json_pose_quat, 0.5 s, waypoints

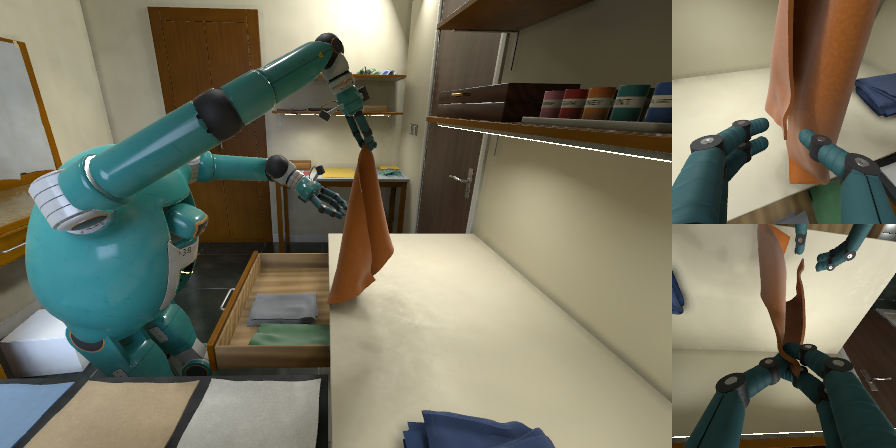R 651 -14 1259, 46 8 -89, -15 99 1, 0, tips 0 -1 144, 12 7 147, -12 -3 143. L 582 41 1058, 81 -29 -51, -34 -94 -1, 32, tips 0 25 145, 12 -24 146, -12 -25 146. Base. Camera 539 -816 1347, 3 93 -36, 100 -3 1
{"right": {"position": [0.651, -0.014, 1.259], "rotation": [0.237, -0.069, 0.969, 0.023], "gripper": 0.000, "thumb": [0.000, -0.001, 0.144], "index": [0.012, 0.007, 0.147], "middle": [-0.012, -0.003, 0.143]}, "left": {"position": [0.582, 0.041, 1.058], "rotation": [0.080, 0.856, -0.153, 0.487], "gripper": 0.032, "thumb": [0.000, 0.025, 0.145], "index": [0.012, -0.024, 0.146], "middle": [-0.012, -0.025, 0.146]}, "base": [0.000, 0.000, 0.000]}

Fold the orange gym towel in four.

{"right": {"position": [0.650, -0.014, 1.260], "thumb": [0.000, 0.023, 0.127], "index": [0.012, -0.018, 0.134], "middle": [-0.012, -0.016, 0.135]}, "left": {"position": [0.617, 0.032, 1.038], "rotation": [0.081, 0.855, -0.153, 0.488], "thumb": [0.000, 0.026, 0.145], "middle": [-0.012, -0.024, 0.146]}}
